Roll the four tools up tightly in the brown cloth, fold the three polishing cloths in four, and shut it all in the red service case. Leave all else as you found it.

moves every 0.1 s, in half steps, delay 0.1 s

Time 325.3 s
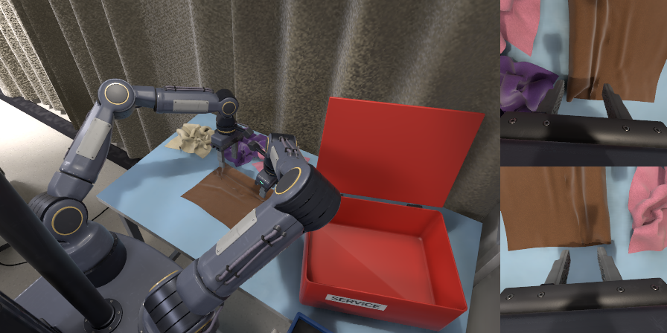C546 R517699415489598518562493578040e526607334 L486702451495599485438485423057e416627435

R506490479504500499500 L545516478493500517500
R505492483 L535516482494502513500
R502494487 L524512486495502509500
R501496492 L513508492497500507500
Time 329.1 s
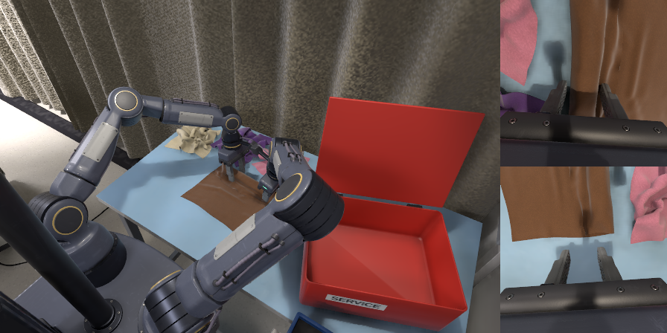C546 R518697412489597519562492578040e526604330 L490715447508598483438492422050e413633438

hold
L498500498500500500497
hold
L500498500500500500497
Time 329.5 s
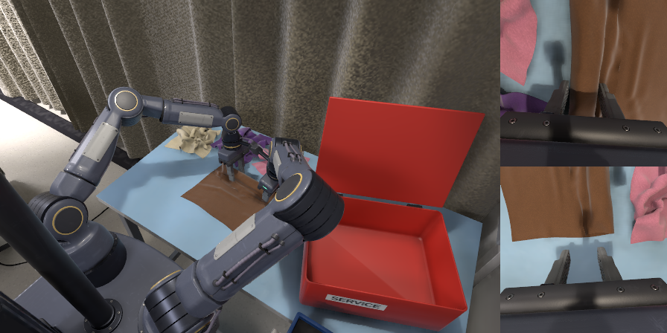C546 R518697412489597519562492578040e526604330 L490716447508598483438492422044e413633438

hold
L500498498500500500497
L498498498
L498498498500500500497
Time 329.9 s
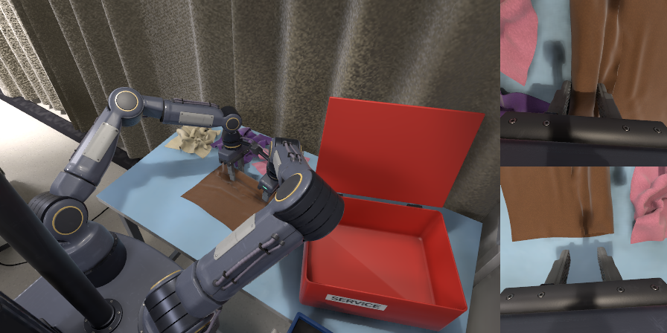C546 R518697412489597519562492578040e526604330 L491715447508598483438491422038e413633438

hold
L498500498500500500497
hold
L498500500502500500497
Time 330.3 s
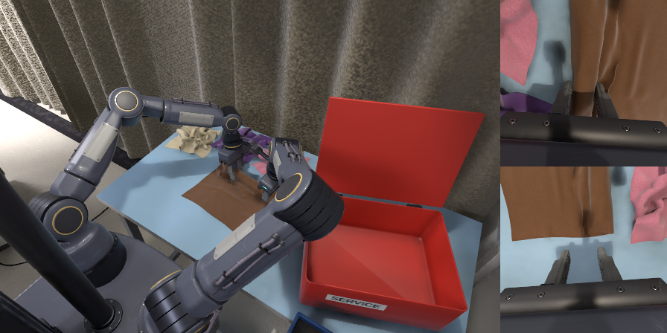C546 R518697411489597519562492578040e526604330 L491715447508598483438491422032e413633438

hold
L500498498500500500500
L500498498
hold
